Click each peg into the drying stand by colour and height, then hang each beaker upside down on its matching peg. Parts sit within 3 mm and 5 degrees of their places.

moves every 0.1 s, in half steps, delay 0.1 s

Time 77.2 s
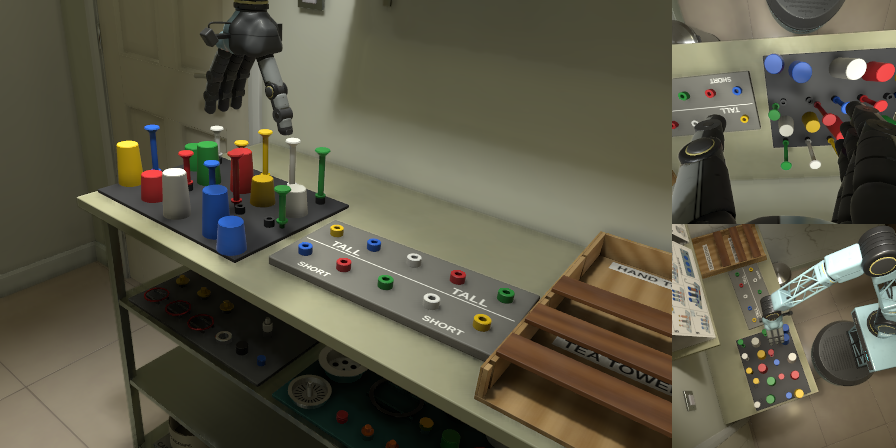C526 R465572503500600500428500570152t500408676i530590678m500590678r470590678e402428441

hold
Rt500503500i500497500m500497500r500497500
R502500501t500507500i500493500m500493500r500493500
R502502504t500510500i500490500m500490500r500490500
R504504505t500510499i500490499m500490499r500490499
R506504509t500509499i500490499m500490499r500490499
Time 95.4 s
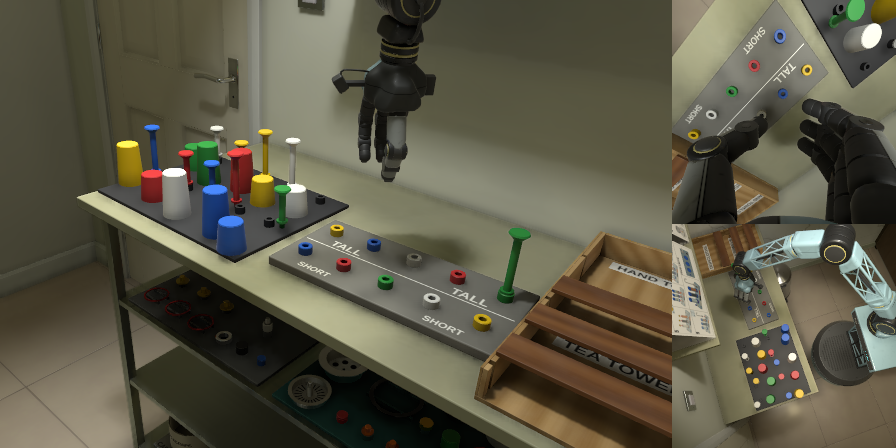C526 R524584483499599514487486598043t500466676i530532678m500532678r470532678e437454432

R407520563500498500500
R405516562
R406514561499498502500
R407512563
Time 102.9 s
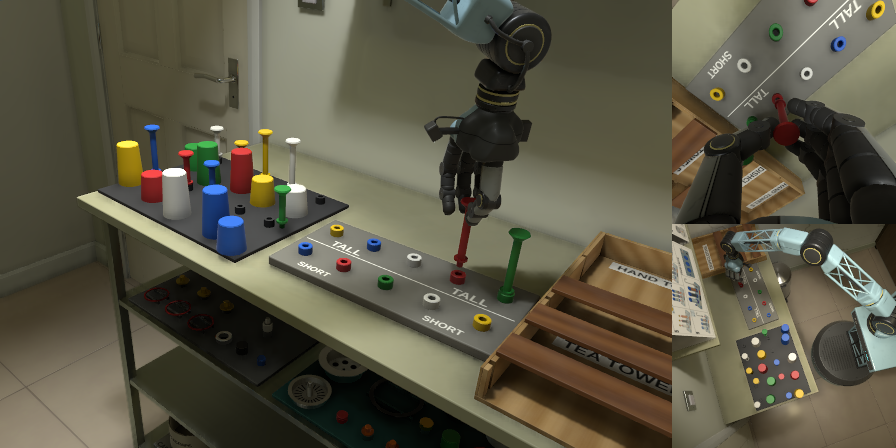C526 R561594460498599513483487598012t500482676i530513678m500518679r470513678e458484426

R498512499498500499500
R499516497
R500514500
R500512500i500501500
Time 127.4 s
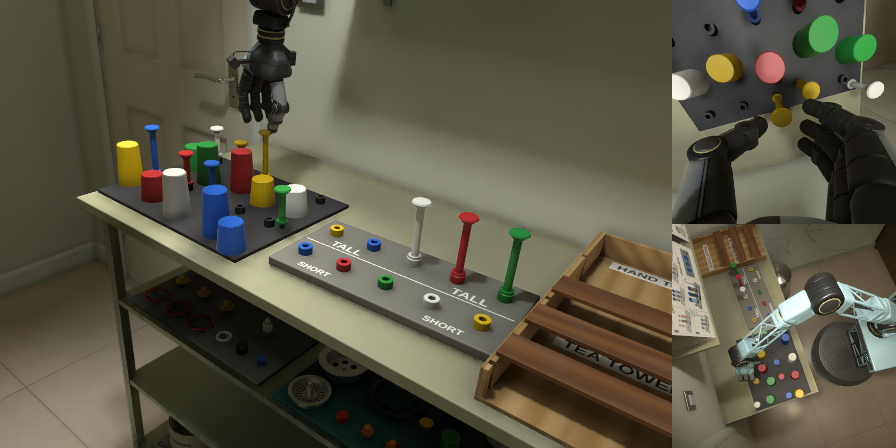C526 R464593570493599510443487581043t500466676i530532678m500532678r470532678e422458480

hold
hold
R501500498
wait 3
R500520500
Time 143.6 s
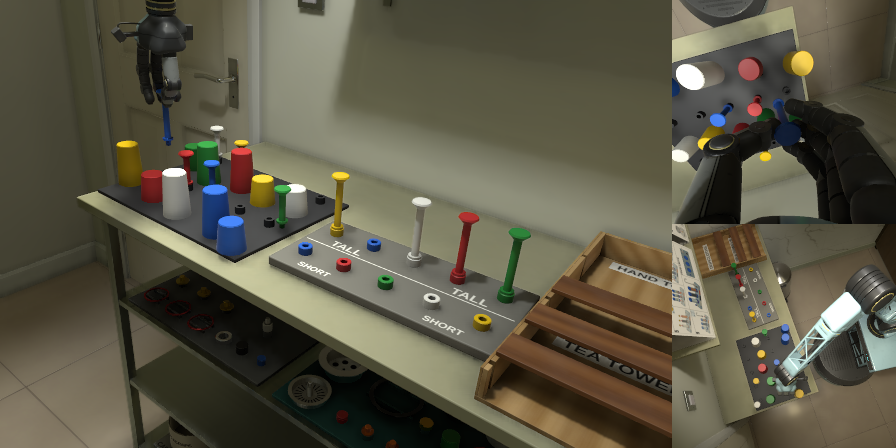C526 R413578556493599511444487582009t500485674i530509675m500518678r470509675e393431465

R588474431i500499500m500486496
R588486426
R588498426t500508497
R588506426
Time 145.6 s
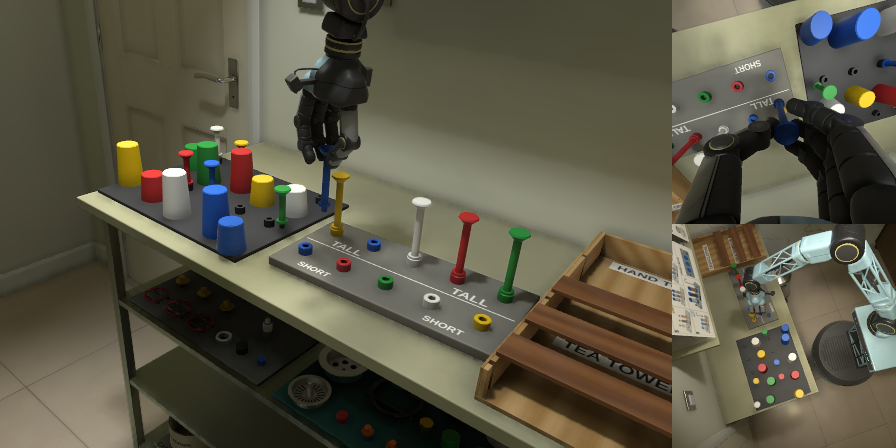C526 R507587487492599510443487581010t500483675i530511677m500517679r470512677e434451432

R583536494
R568528498
R547516502
R529508502
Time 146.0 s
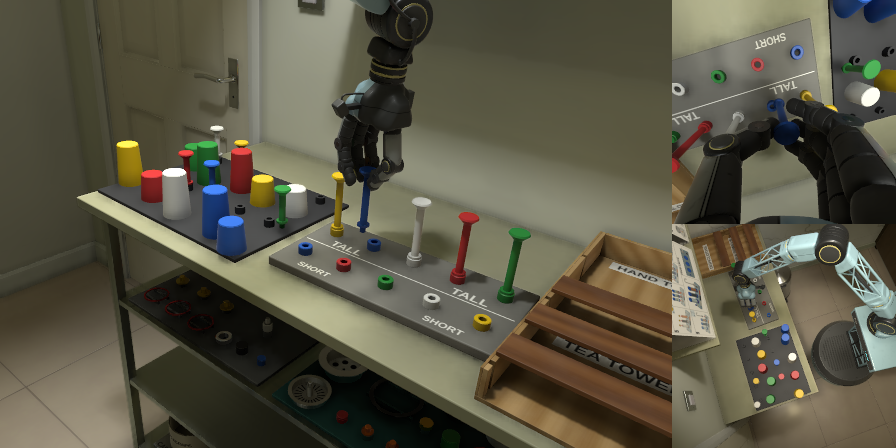C526 R523594485492599510442487581010t500483675i530511677m500517679r470512677e444462433

R512504503
Rt500503499i500501500m500491497
hold
hold
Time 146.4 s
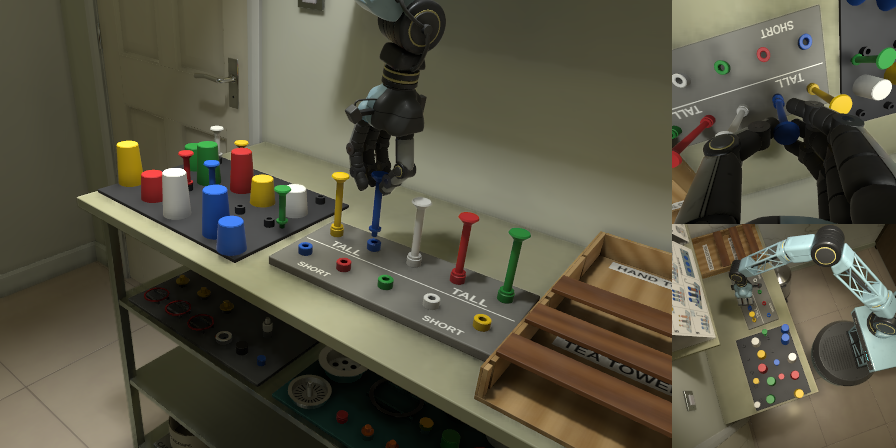C526 R526595486493599510442487581010t500483675i530511677m500517679r470512677e445463433

Rt500504499
Rt500505499i500499500m500490497
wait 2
R501506498502500501500t500504499m500491497
R501514498503500499500t500503499i500501500m500492497
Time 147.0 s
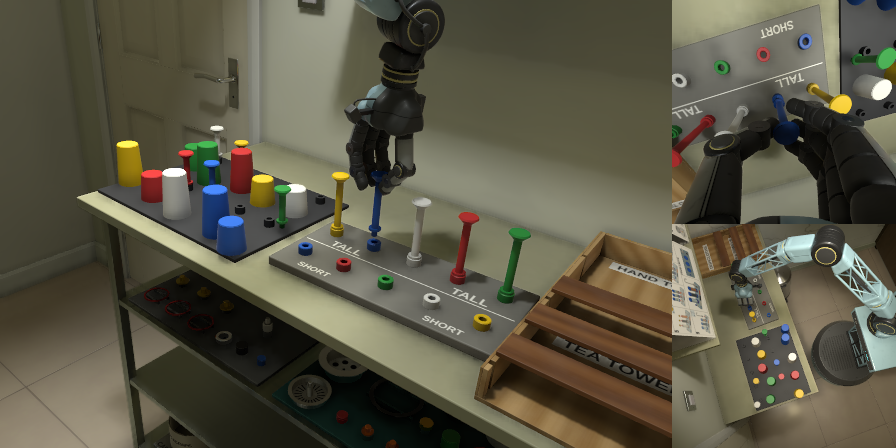C526 R526595486493599510442487581010t500483676i530511677m500517679r470512677e445463433

R501516498503500499500t500502499r500501500
R500514500m500493497
R500512500i500501500
R500510500t500504499m500492497
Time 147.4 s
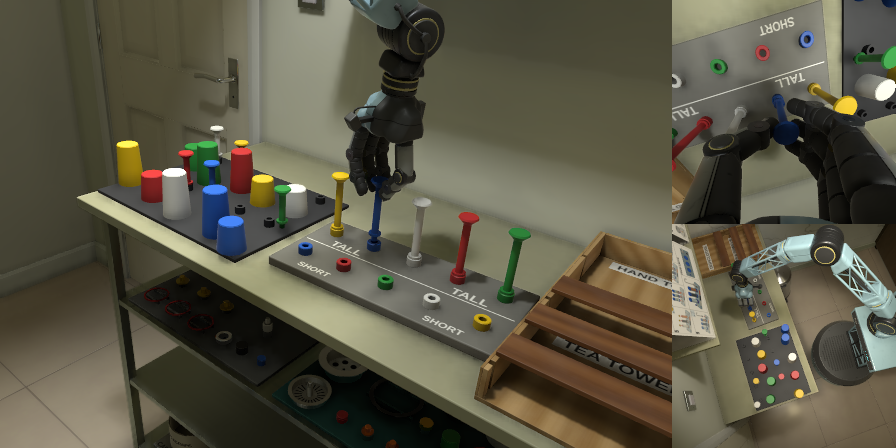C526 R526598486493599512442486581011t500482676i530512677m500517679r470512677e446465432

Rt500506498i500499500m500491497r500499500
Rt500508497i500498499m500491497r500498499
hold
Rt500507498m500490497r500499500
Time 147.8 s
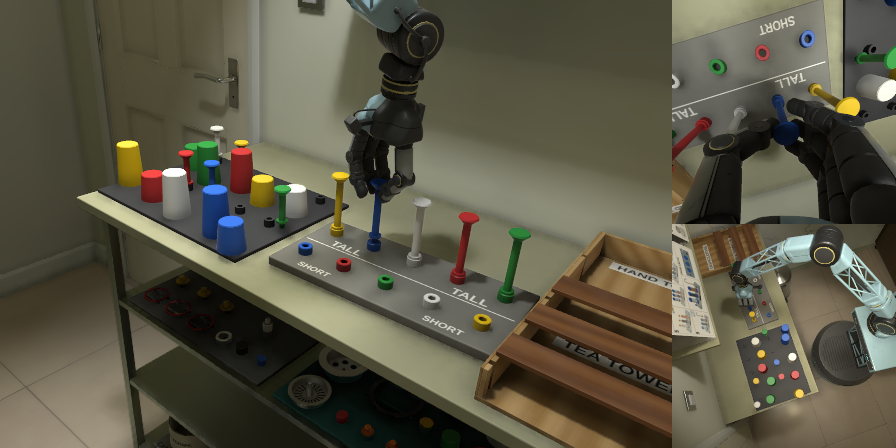C526 R526598486493599512442486581009t500483675i530511676m500517678r470511676e446465432

Rt500506498
hold
Rt500508497i500498499m500489496r500499499
R501502498502500501500t500514494i500495498m500486494r500495498
R503506495503500502500t500515493i500495498m500485494r500495498
R503510495503500502500t500515494
R502512497503500502500m500483494
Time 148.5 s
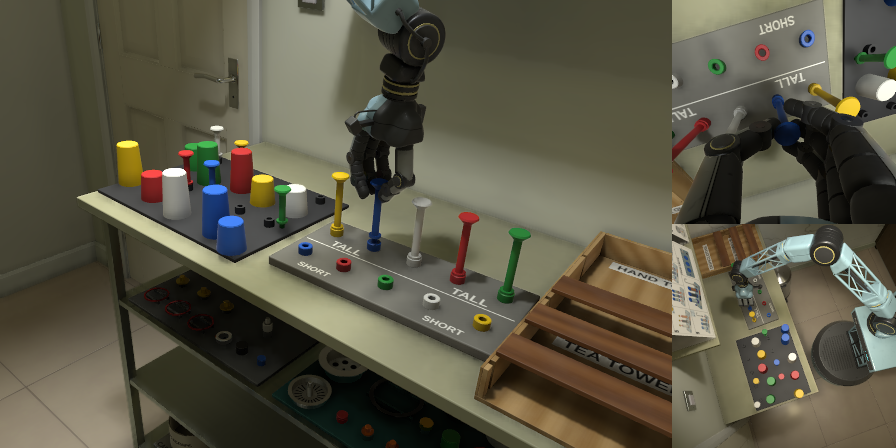C526 R526599485492599513442485580008t500486674i530507675m500517678r470507675e447466431

R500516500t500512495
R500518500i500499500r500499500
R500516500m500482494
R498516499
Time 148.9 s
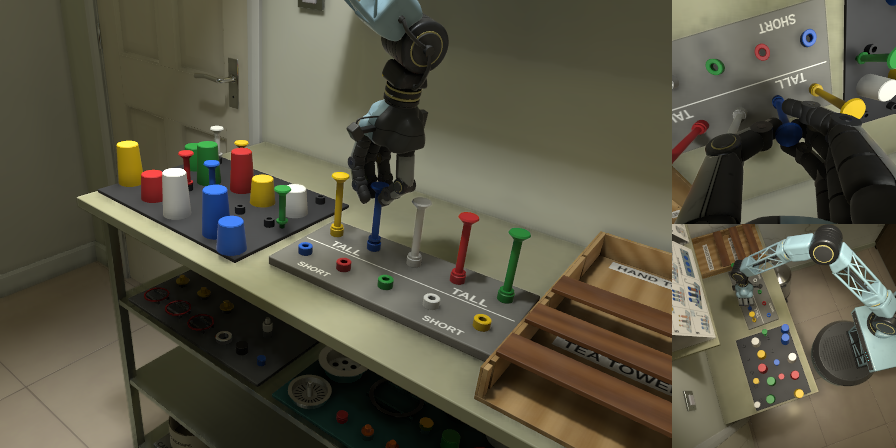C526 R526601485491599514443483580007t500487674i530506674m500518678r470506675e448467430

hold
hold
R499514502
hold
hold
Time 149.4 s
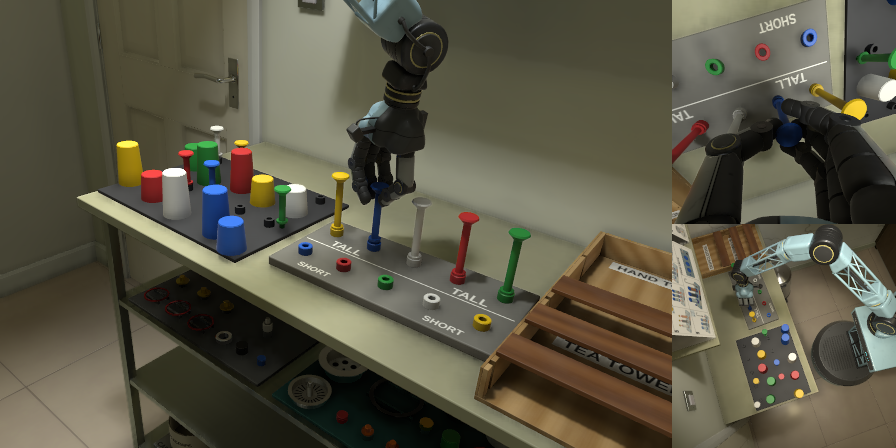C526 R526601485491599515443483580007t500487674i530505674m500518678r470505675e448468430

Rt500511496m500481493
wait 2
R500518500t500512496i500499500m500480493r500499500
R500522500t500512495
R498524499t500515493m500484496
R498526499
hold
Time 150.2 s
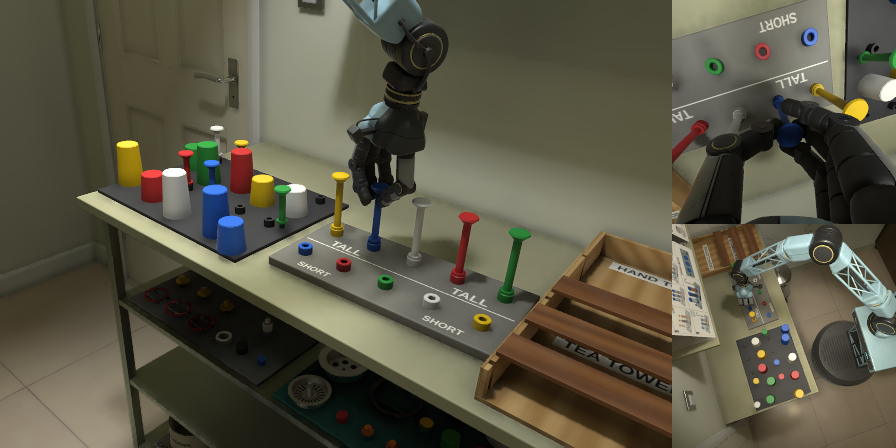C526 R527601485492599515443483580007t500488673i530504674m500519678r470505675e448468430

R499516502
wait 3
R499508502t500507497m500490498
R499502502t500501500m500499500
R499502502t500499500i500501500m500501500r500501500
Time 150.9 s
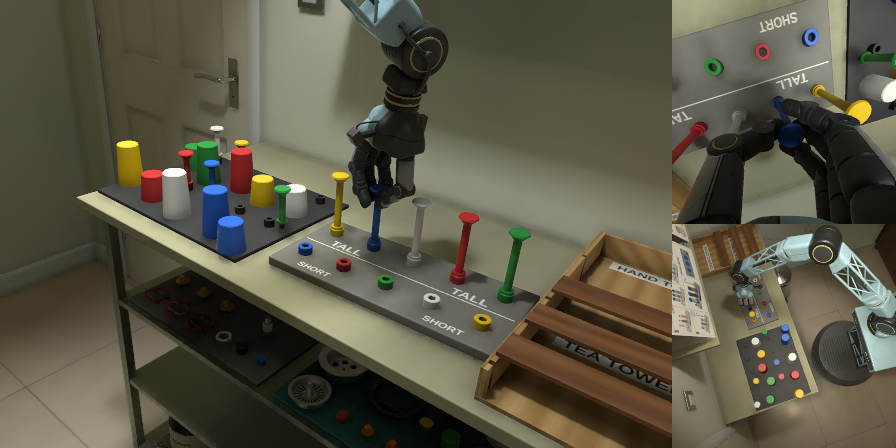C526 R527602485491599515443483580007t500489673i530504674m500520679r470505675e449468430

hold
Rt500499499i500502500r500502500
Rt500499500i500502500m500501500r500502500
Rt500495500i500506500m500504499r500506500
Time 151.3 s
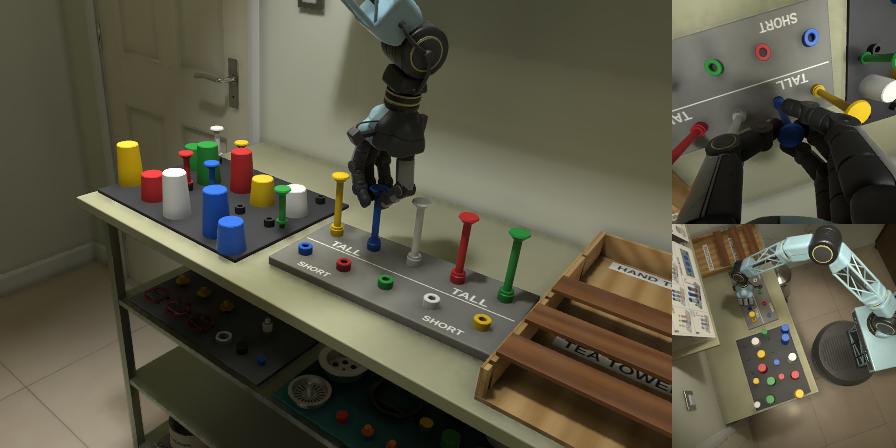C526 R527602485491599514443483580011t500488673i530505674m500522679r470505675e448468430

Rt500487502i500514502m500507499r500514502
Rt500481502i500517503m500507499r500517503
Rt500488502i500514503m500504500r500514503
Ri500509502m500501500
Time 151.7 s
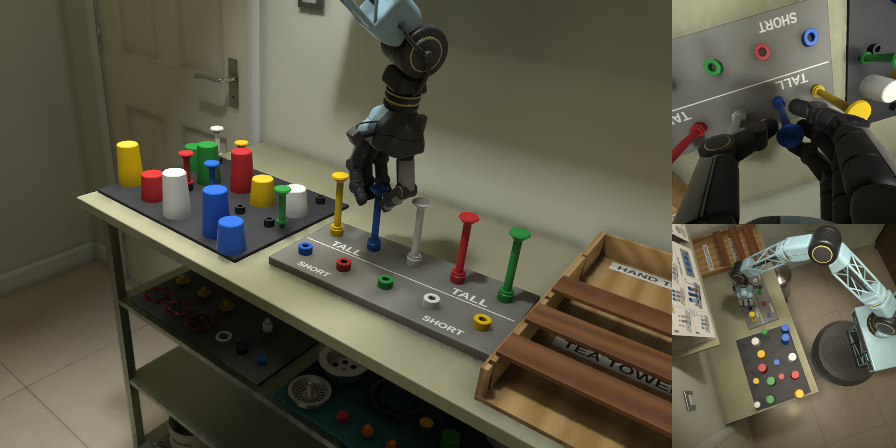C526 R526603485491599514443483580027t500477674i530517676m500528678r470518676e448468430

Rt500499501m500498500r500504501
R500498500t500497501i500505501m500499500r500505501
R500490500t500494500i500507500m500503500r500507500
R500476500t500495500m500504500
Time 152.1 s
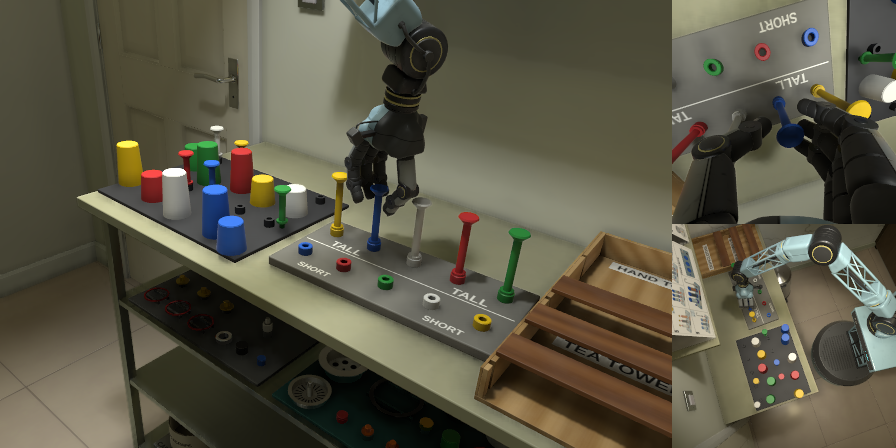C526 R526602485491599514443483580034t500470676i530527678m500528678r470527678e448468430

R498458499
R496442500
R484436506e470460507
R467442514
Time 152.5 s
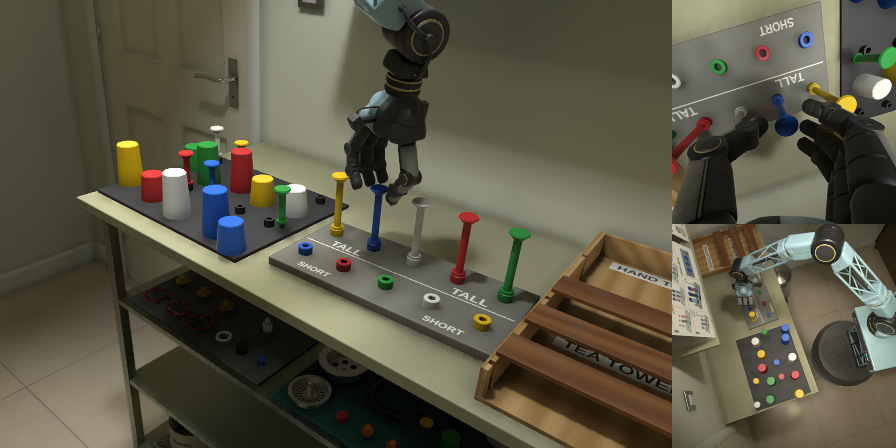C526 R526593485492599514443483580042t500466676i530532678m500532678r470532678e444462430

R444456524497502501500
R426470530
R411492538497502501500
R405514543498504499500
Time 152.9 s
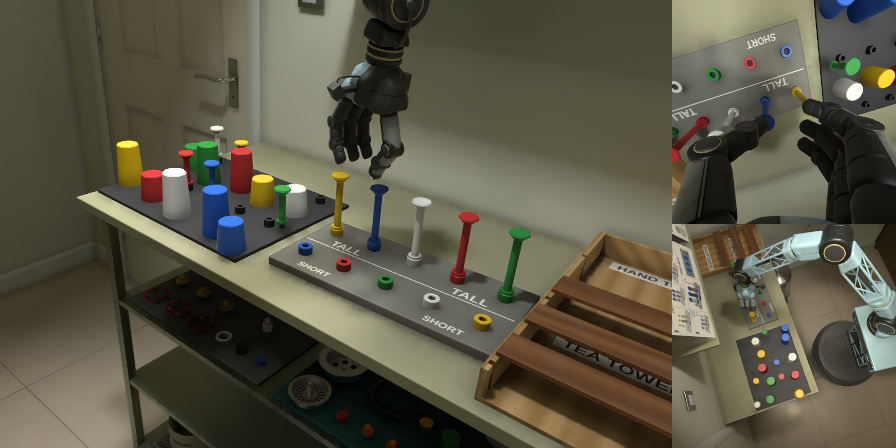C526 R514585490492599513444484581042t500466676i530532678m500532678r470532678e434451433

R403534547497504501500
R406544546497504501500
R413550546
R420552546498502499500
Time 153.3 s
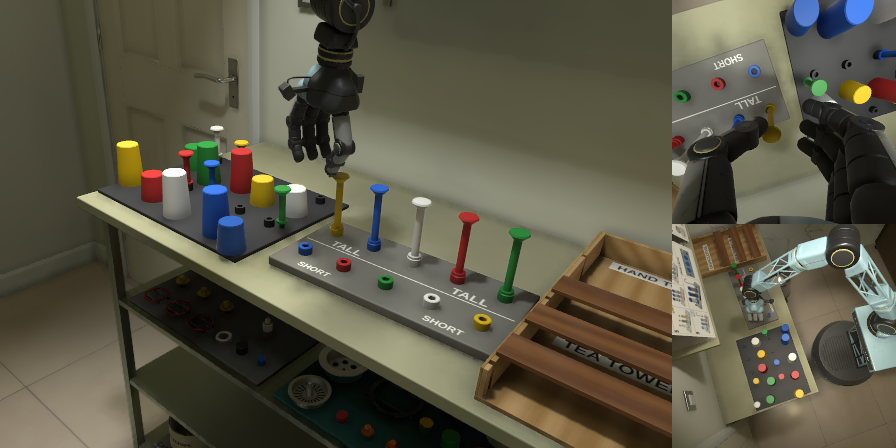C526 R494592499493599512446486583042t500466676i530532678m500532678r470532678e429447440

R433548540
R448538533
R465526520499500502500
R478516512
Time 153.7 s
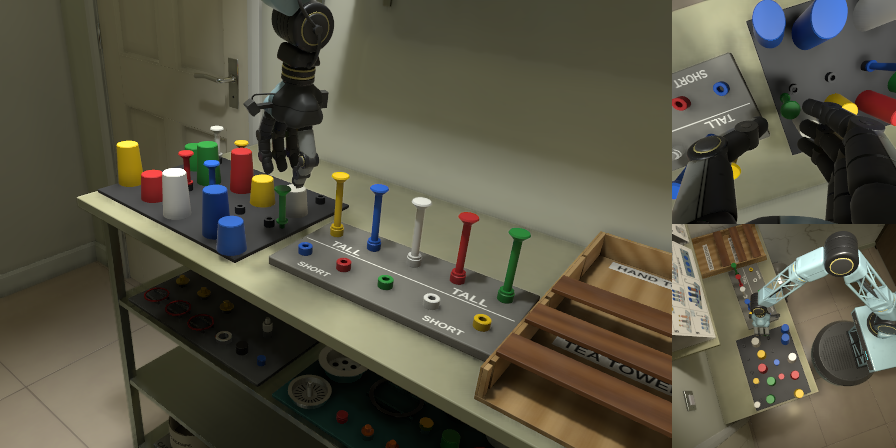C526 R481601507493599511446487583042t500466676i530532678m500532678r470532678e428448446

R490508505
hold
hold
hold
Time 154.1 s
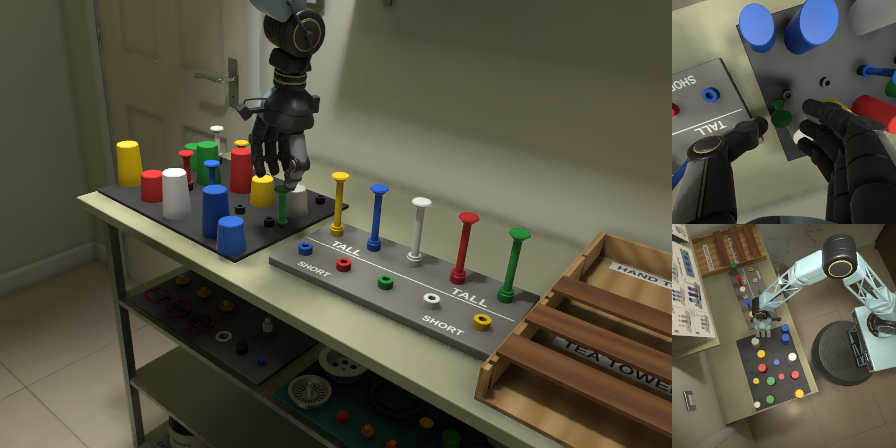C526 R479603508493599511446487583042t500466676i530532678m500532678r470532678e428448447

hold
hold
R500500500
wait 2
R502522501
R502542501
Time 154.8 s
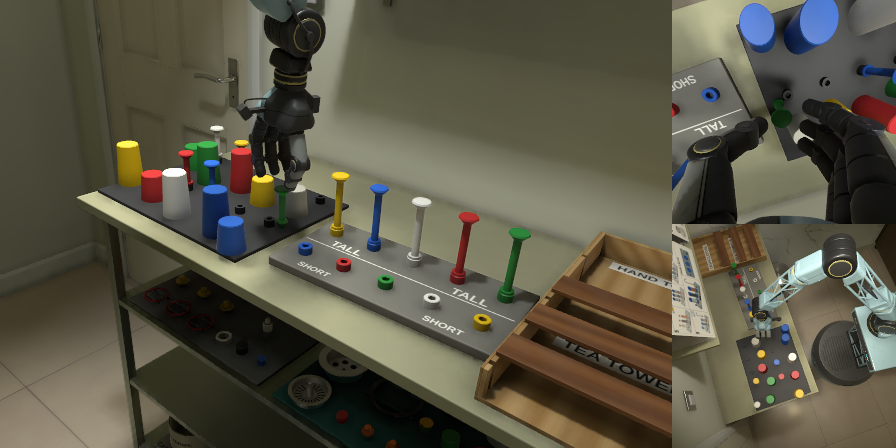C526 R479603508493599511446487583042t500466676i530532678m500532678r470532678e428448447

R501550503
R499538502t500501500i500499500m500498500r500499500
R497524501t500505500i500495500m500495500r500495500
R498516499t500508500i500492500m500491500r500492500
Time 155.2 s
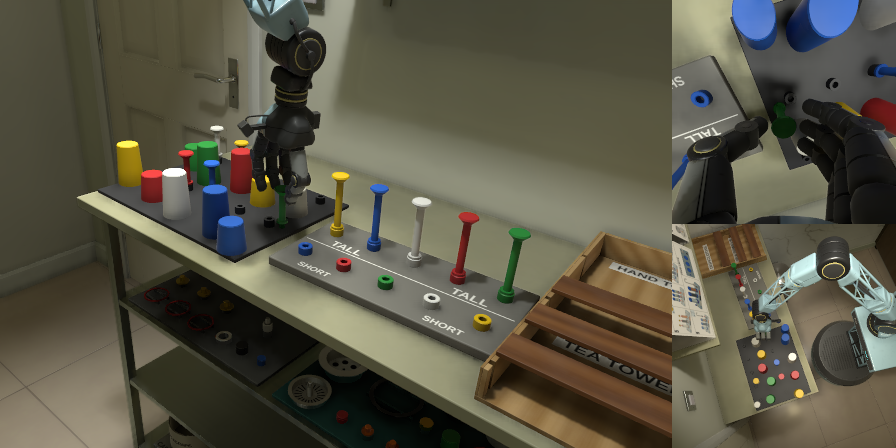C526 R480611509493599510446487583042t500466676i530532678m500532678r470532678e432453449

R500508500t500511500i500490500m500490500r500489500
Rt500511500i500489500m500489500r500489500
Rt500505500i500497500m500499500r500497500
Rt500504498i500498499m500497499r500498499
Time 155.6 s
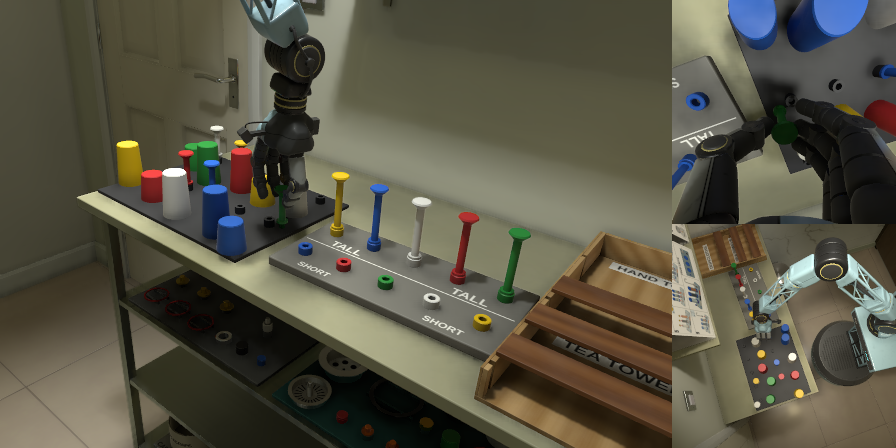C526 R479613509493599511446487583021t500476676i530522678m500521678r470521678e433454450

Rt500501500i500499500m500498500r500499500
R500500500t500504500i500496500m500495500r500496500
Rt500503501
Rt500498501i500496501m500501500r500496501
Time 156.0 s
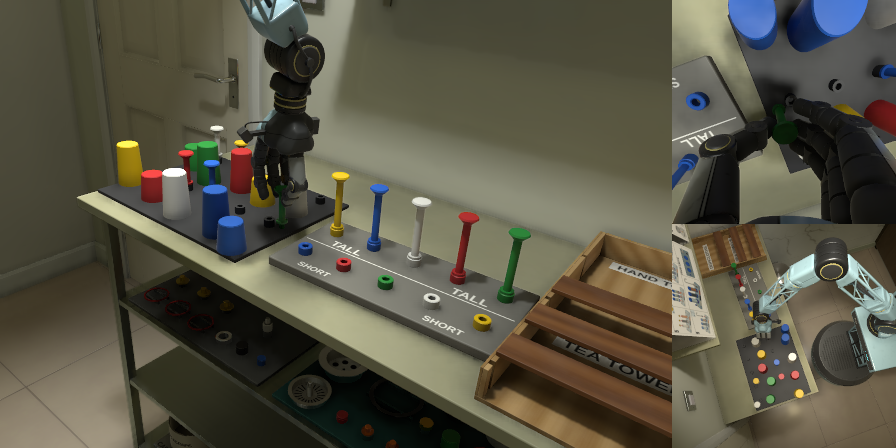C526 R479613509493599511446487583014t500480675i530518678m500518678r470518678e433454450

R500498500t500502499i500499500m500497499r500499500
R500490500t500508497i500498499m500494498r500497499
R501478498t500516494i500494497m500489497r500493497
R504462493i500494498
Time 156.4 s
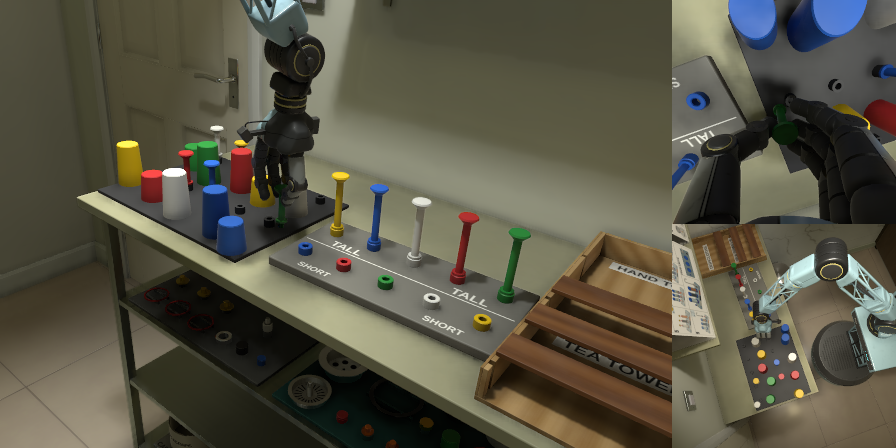C526 R480612509493599511446487583011t500482675i530515677m500517678r470514678e432453449

R508448484m500489496
R519442463t500510496i500497499m500487496
R535446439500502500500t500509497
R547456421t500508497
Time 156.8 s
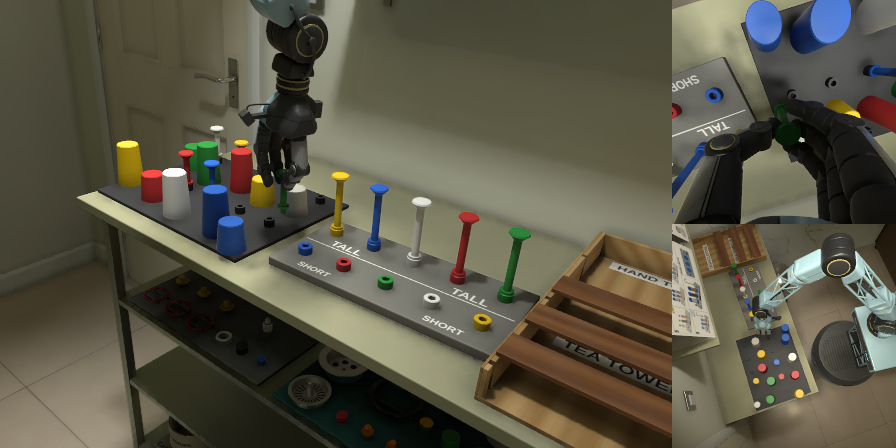C526 R482602503493599510446487583009t500485674i530510675m500518678r470509676e428447442

R555468412500502500500i500500501m500488496
R560484408500502500500t500507498i500501501
R564496408500504500500t500506498m500489497r500501501
R570508414t500505498i500501500
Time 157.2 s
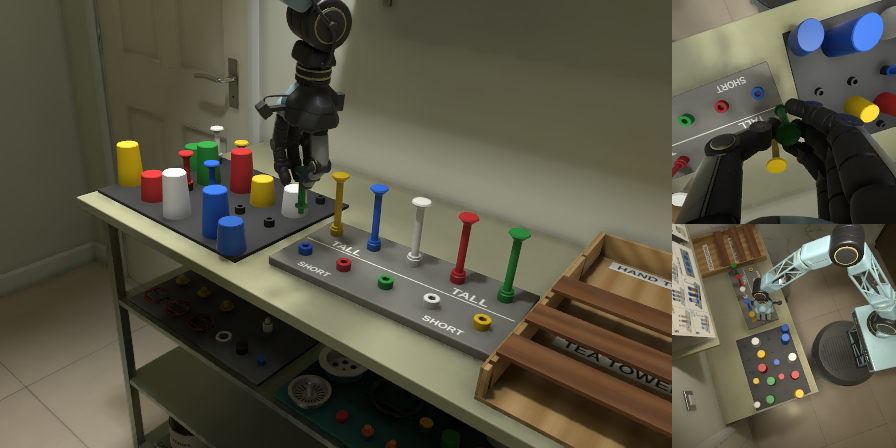C526 R494596485493599511448487584009t500485675i530510676m500518678r470509676e430447431

R574512419500504500500i500502501m500491498
R579516422t500504499m500492498r500501501
R582516425t500503499r500502500
R582518429498502499500t500502499i500502500r500502500
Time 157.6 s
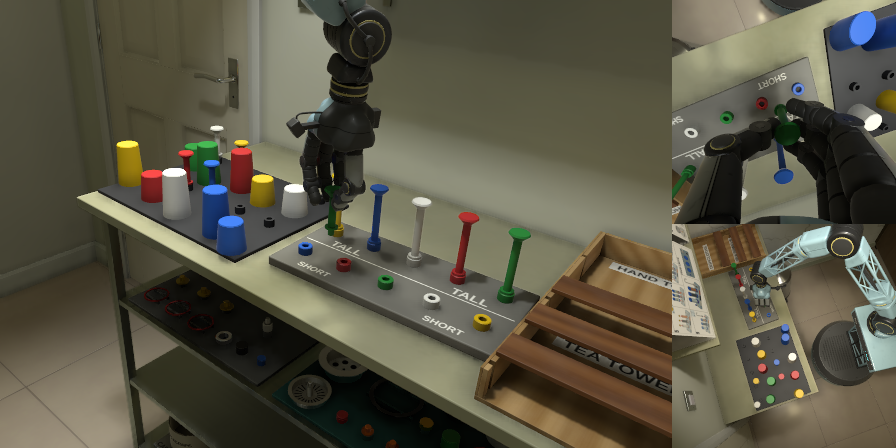C526 R509599468493599511450487585010t500484675i530511677m500518679r470511677e437454422

R577520436498504499500t500502499
R567518448t500502500m500493498
R554516457t500504498m500492497
R537512472t500506498i500499500m500491497r500499500
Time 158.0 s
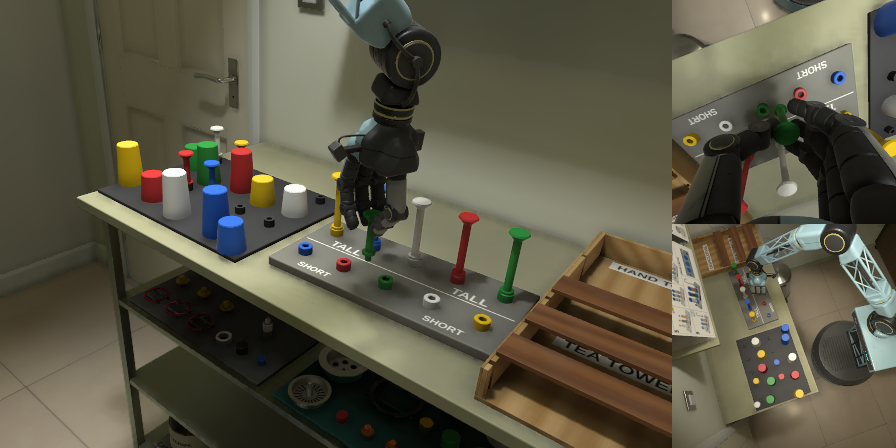C526 R525602456493599511451487586011t500483676i530513677m500517679r470512677e444462417

R521508485
R510502495t500507498
Rr500499500
Rt500506498
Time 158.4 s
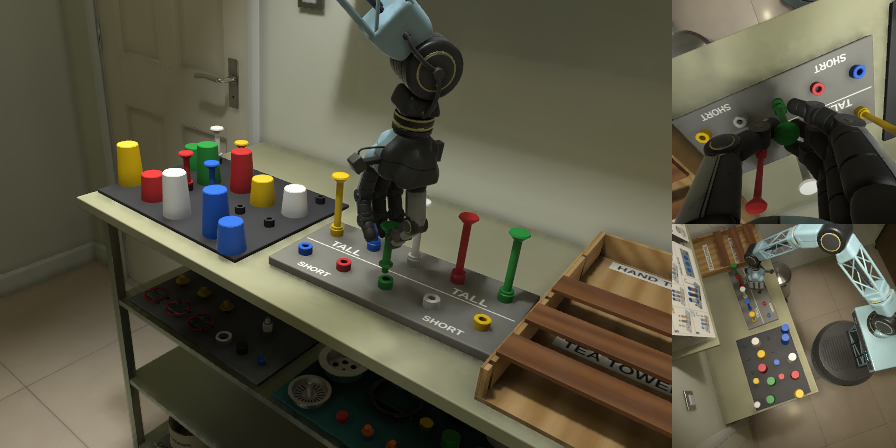C526 R529604453494599511451487586010t500484675i530512677m500517679r470511677e446465416

Rt500505498m500492497
Rt500504499
Rt500503499i500501500r500501500
hold
Rt500503499
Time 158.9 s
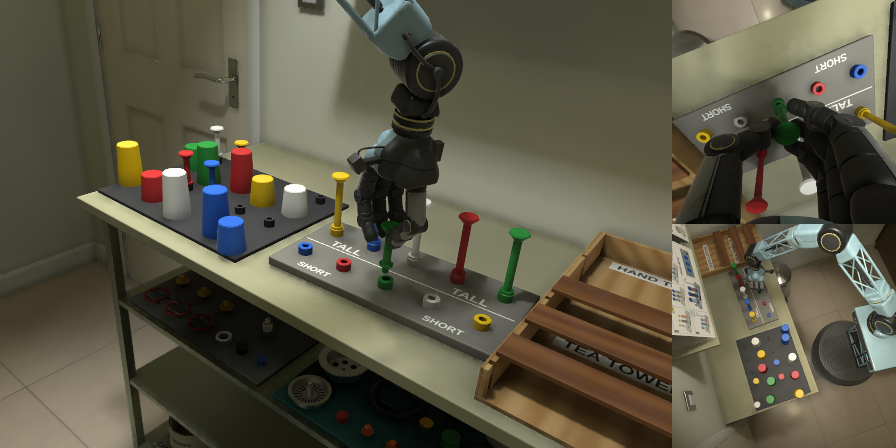C526 R529604453494599511451488586010t500483675i530513677m500517679r470511677e446464416

hold
Rt500504499m500491497
R500500500i500499500
R501506498504500498500t500505498
R502514497505500496500
R500516496
R500514500
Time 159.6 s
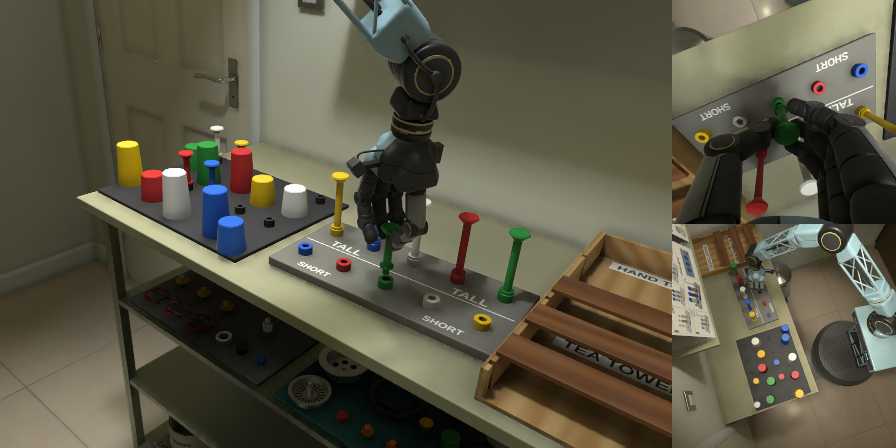C526 R529605452495599513451487586010t500483675i530512677m500517679r470512677e446465415

R499512502
R500510500
hold
hold
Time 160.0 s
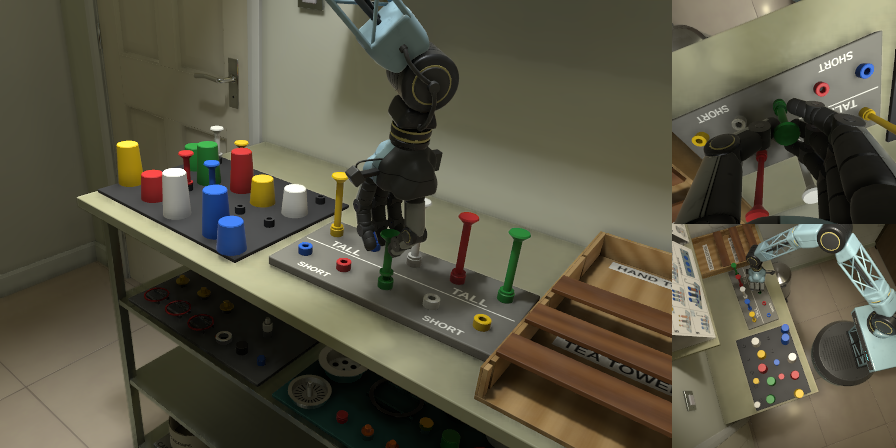C526 R529608452496599513451486586010t500484675i530512677m500517678r470512677e447466415

hold
R501502498503500499500t500509497i500498499m500488496r500497499
R500506496504500500500t500515494i500494498m500485494r500494498
R502510494505500503500m500484494r500494498
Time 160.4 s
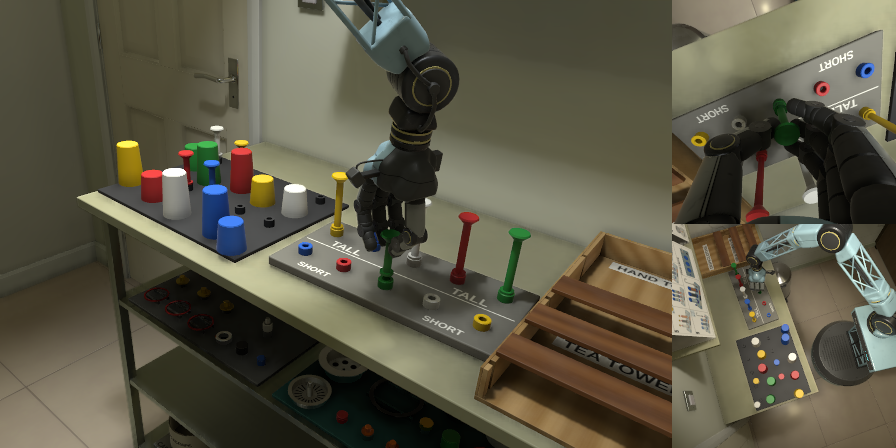C526 R529608452496599515451485586008t500485675i530510676m500517678r470509676e447467413

R502514497t500514494m500483494
R501518498i500498499m500482494r500497499
R497520501t500512495m500481493
R498518499
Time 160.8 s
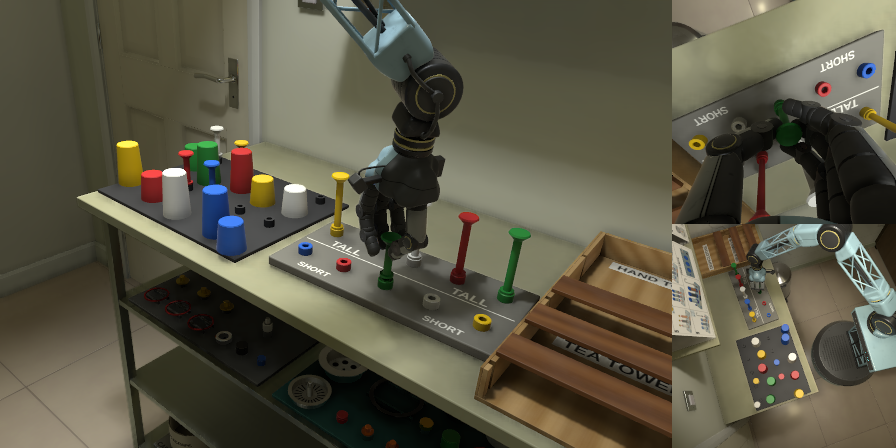C526 R530610452494599516451483586007t500487674i530506675m500518678r470505675e448468412

R498518499
hold
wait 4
R497520501i500499500m500479493
R497524501t500512496i500498500r500499500
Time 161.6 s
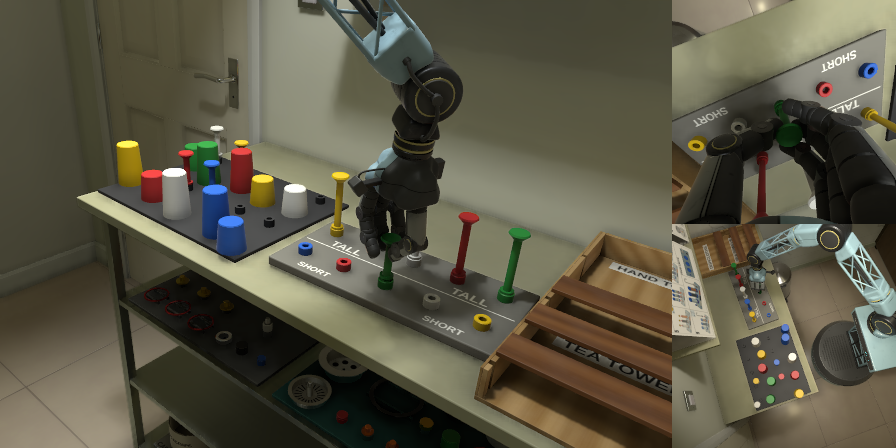C526 R530610452495599516451483585007t500488674i530506674m500518678r470504674e449469412

R497526501t500516493m500483496
R497526501
hold
hold
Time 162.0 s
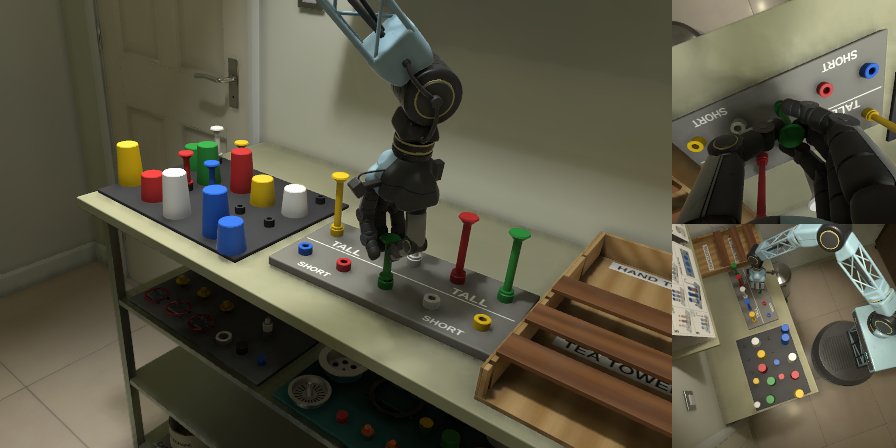C526 R530611452495599516451483585006t500492672i530504674m500522680r470504674e449470412

Rm500479494r500499500
hold
hold
R497508501t500506498m500489498
R497502501t500499500m500499500r500501500
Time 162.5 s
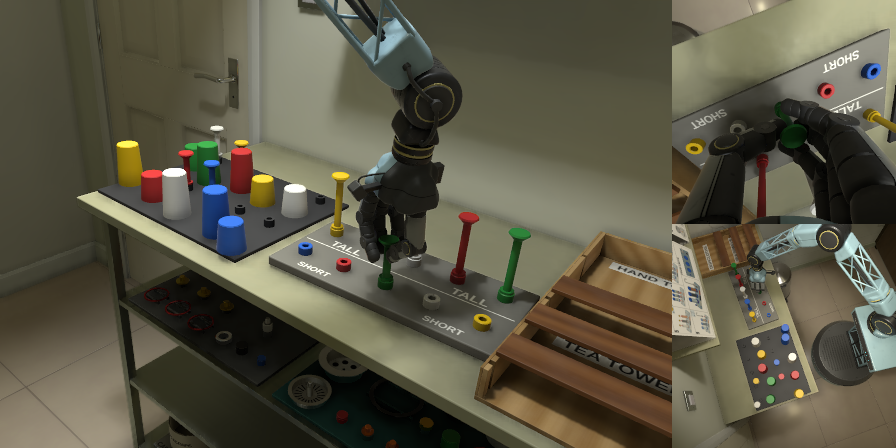C526 R530612451494598516451483585006t500492672i530504674m500522680r470503674e449470412

R499502502i500501500m500501500
Rr500502500
Rt500499499i500502500r500502500
Rt500499500i500502500m500501500r500502500
Rt500495501i500506501m500504500r500506501
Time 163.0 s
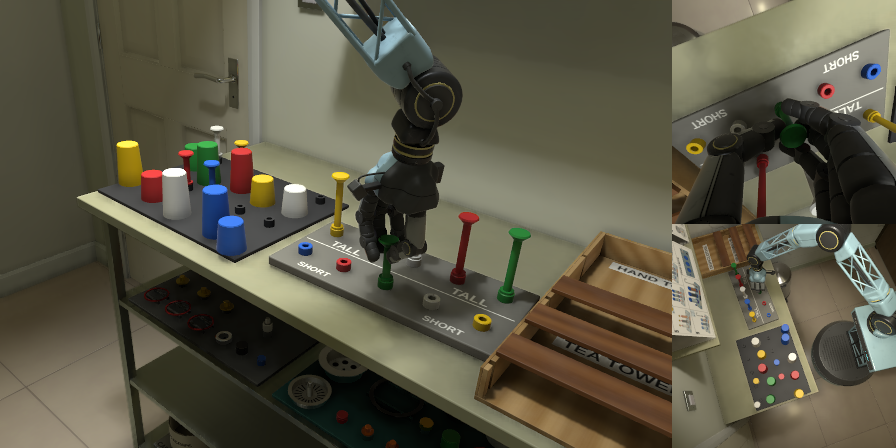C526 R530612452494599516451483586010t500490672i530505674m500524680r470505674e449470412

Rt500487502i500513502m500505498r500514502
Rt500483503i500514503m500502498r500515503
Rt500489503i500511503m500499499
R499498502t500495502m500497500r500506502
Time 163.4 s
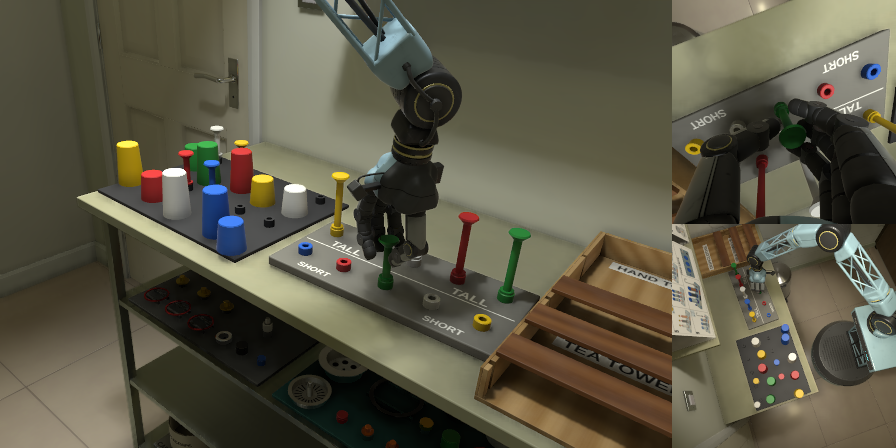C526 R529612452494599516451483586026t500478674i530518677m500527679r470518677e449470412

R495488508t500496501i500506501m500501500r500506501
R491476513t500493500i500508500m500505499r500509500
R492474512t500492500i500509500m500507499r500509500
R497478505i500507500m500504500r500507500
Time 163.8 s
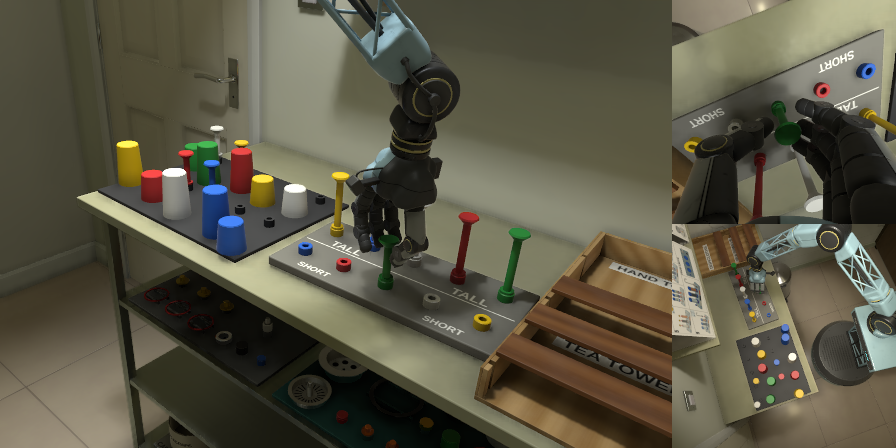C526 R528609453494599516451484586034t500471676i530526678m500529678r470526678e447467413

R500478500
R500474500t500502500i500497500m500498500r500498500
R499472502497500498500t500506500i500493500m500495500r500494500
R499474502493500496500t500510500i500490500m500491500r500490500
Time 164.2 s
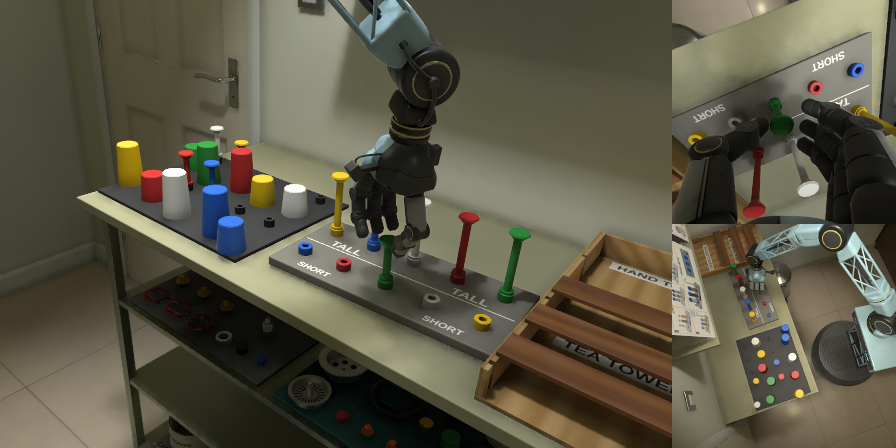C526 R528604454495599516451484586039t500468676i530529678m500531678r470530678e445464413

R499482502492500495500t500511500i500489500m500489500r500489500
R499490502490500493500t500512500i500488500m500489500r500488500
R499498502489500495500t500505500i500494500m500493500r500495500
R501498503491500496500t500505500i500495500m500494500r500495500
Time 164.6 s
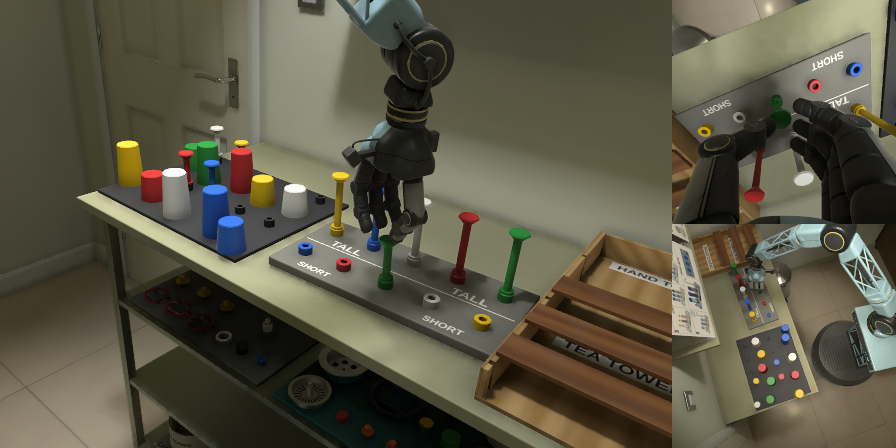C526 R528601454498599511450490586018t500479676i530518678m500520678r470519678e443461417

R499500502495500497500t500501500i500499500m500499500r500499500
R498502499t500506498i500496499m500497499r500496499
R500504500t500502500i500499500m500497500r500498500
R499504502t500504499i500497499m500497499r500498499
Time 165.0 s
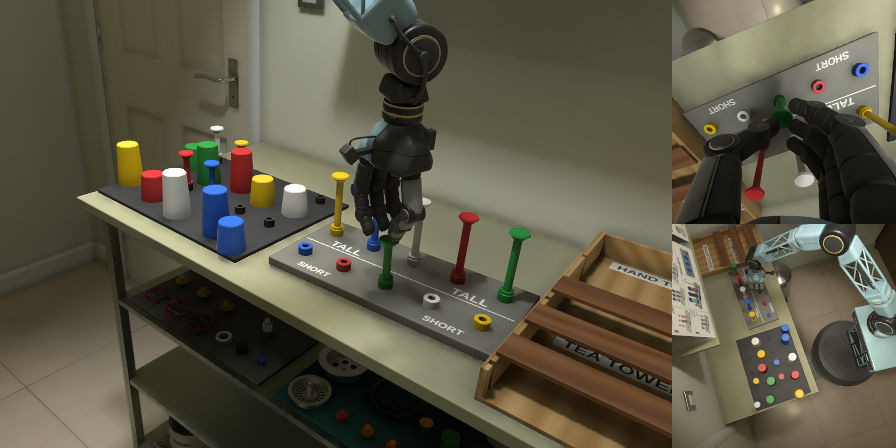C526 R528601454500600506450495587007t500484675i530513678m500515678r470514678e442460420

R499506502t500499501i500501500m500499500r500500501
R500508500t500500501
R500512500t500499501
R500516500
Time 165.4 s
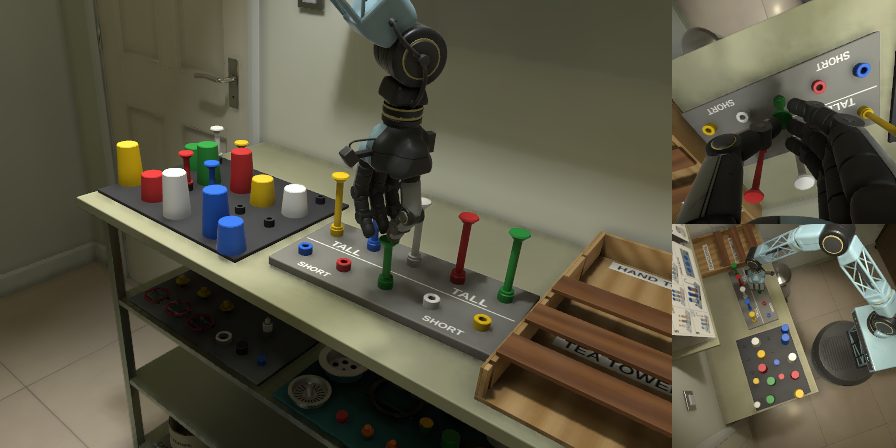C526 R528602454500600506450495587004t500486675i530513678m500513678r470514679e443460420

R500516500
R501514498
R500514500t500497502
Rt500496502
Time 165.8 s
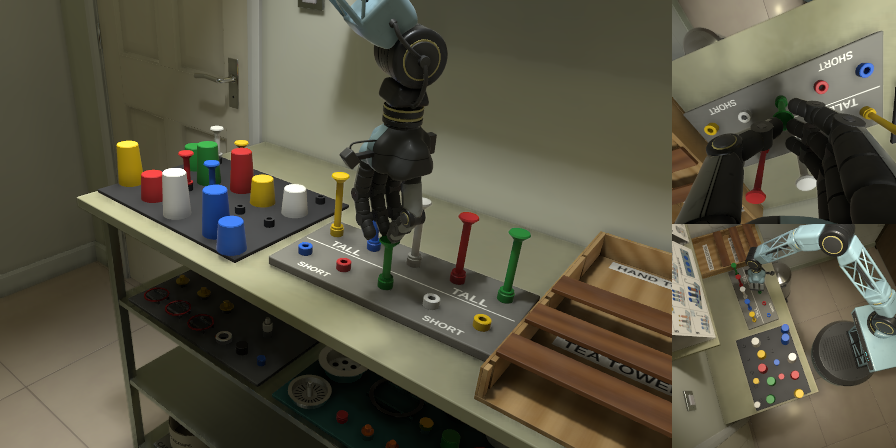C526 R529602453501600506450495587003t500487674i530514678m500513678r470514679e443461420

R499514502r500500499
Rt500495503
hold
Rt500494503
Rt500494503
hold
Rt500493504
hold
R499512502
R499498502t500492504
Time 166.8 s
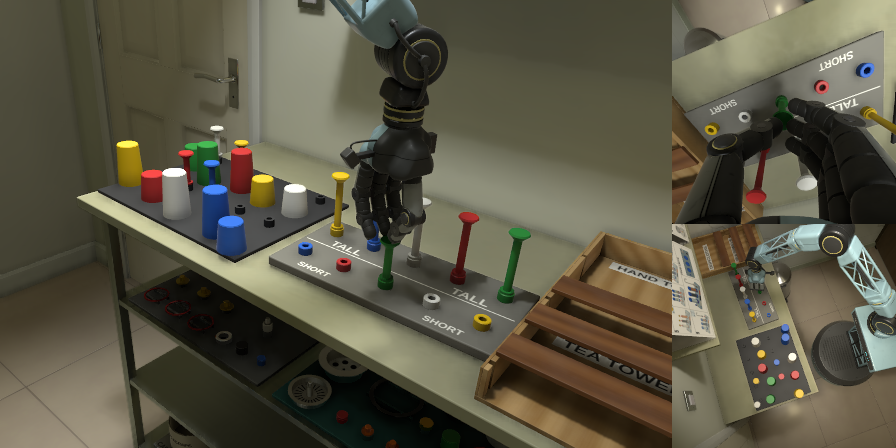C526 R529602453501600505450496587004t500486675i530514678m500513678r470514678e443461421

R499482502
R496460502
R487442508t500501499
R471440526t500504497
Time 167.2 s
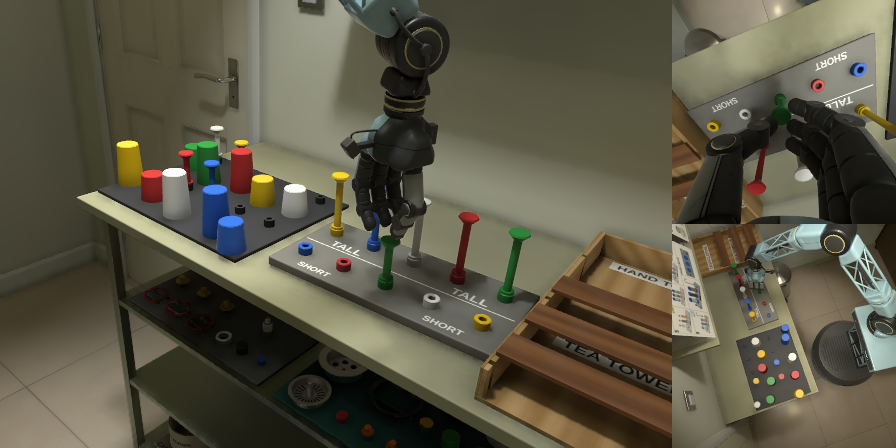C526 R528597454500600506450495587010t500479679i530514678m500513678r470514678e441458420

R453448543e457454527
R434460562499498502500t500499498i500504500m500504500r500504500e454454534
R420472572501498503500t500494499i500507500m500508500r500508500e455456533
R415484576t500490500i500510500m500510500r500510500
